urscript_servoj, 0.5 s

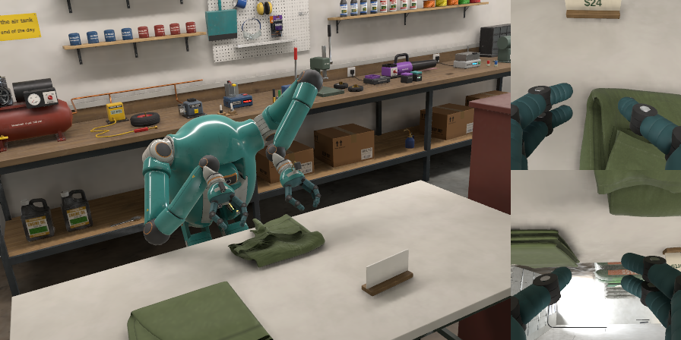R joints 65 31 -22 133 11 -114 -44, 548 -141 138, 80 -3 -60, 2 100 -2, 45, tips 0 -31 146, 12 31 147, -12 31 147. L joints 157 51 -136 131 -136 61 41, 552 136 130, 79 6 -61, 6 -100 -3, 41, tips 0 29 145, 12 -29 147, -12 -29 146. Torso joints 395. Base. Camera 1818 -615 781, -86 39 -33, 43 90 -8
servoj([1.1376, 0.5473, -0.3760, 2.3146, 0.1883, -1.9932, -0.7735]) # right
rq_move(163) # right
set_thumb([0.000, -0.031, 0.146]) # right
set_index([0.012, 0.031, 0.147]) # right
set_middle([-0.012, 0.031, 0.147]) # right
servoj([2.7397, 0.8873, -2.3806, 2.2924, -2.3688, 1.0562, 0.7208]) # left
rq_move(171) # left
set_thumb([0.000, 0.029, 0.145]) # left
set_index([0.012, -0.029, 0.147]) # left
set_middle([-0.012, -0.029, 0.146]) # left
set_torso([0.395])
set_base([0.000, 0.000, 0.0000])

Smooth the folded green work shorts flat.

servoj([1.3962, 0.6618, -0.4564, 2.0257, 0.6757, -2.0108, -0.5753]) # right
rq_move(168) # right
set_index([0.012, 0.030, 0.147]) # right
set_middle([-0.012, 0.030, 0.147]) # right
servoj([2.6701, 0.9534, -2.2126, 2.0095, -1.8177, 0.8589, 0.1218]) # left
rq_move(167) # left
set_thumb([0.000, 0.031, 0.145]) # left
set_index([0.012, -0.029, 0.146]) # left
set_base([0.000, 0.000, -0.0001])
